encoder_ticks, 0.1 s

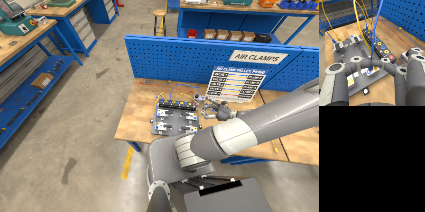R joints 87 43 13 122 24 77 -84, 338 -241 186, 61 64 -47, 68 -73 -12, 0, tips 0 -12 157, 30 105 172, 0 5 160, -30 95 176. Torso joints 875. Base. Camera 7 144 889, 51 -10 -85, -19 -98 0
3042,2533,2201,3441,2322,2920,1095,0,0,-12,157,30,105,172,0,5,160,-30,95,176,875,0,0,2048

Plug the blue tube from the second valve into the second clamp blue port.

3091,2636,2210,3467,2411,2876,952,0,0,12,139,30,107,171,0,-32,126,-30,94,176,875,0,0,2048
